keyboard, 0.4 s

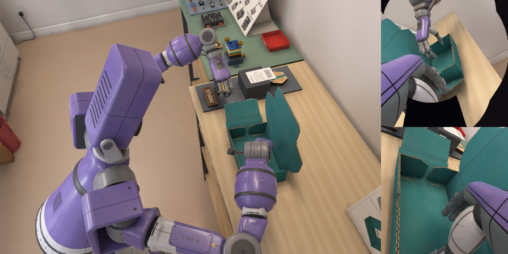R 148 972 626, 0 100 0, 40 0 92, 62, tips 15 8 125, 21 86 126, 4 85 126, -13 85 122. L 32 916 930, 5 99 -13, -36 14 92, 41, tips 15 -19 125, 21 -75 125, 4 -75 125, -12 -76 122. Base. Camera 1898, -8 77 63, 100 10 0

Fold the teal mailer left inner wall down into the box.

R> f45 w1 e1 x1
